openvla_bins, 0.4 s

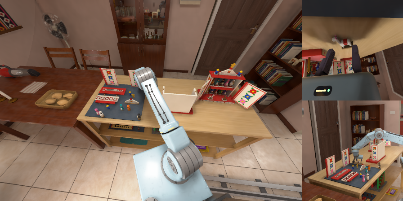R 12 -103 988, 52 46 72, -22 -74 63, 47. Base. Head -19 49. Camera 711, 0 -66 -76

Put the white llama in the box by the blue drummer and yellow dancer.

132 137 137 130 130 126 166 128 128 128 128 128
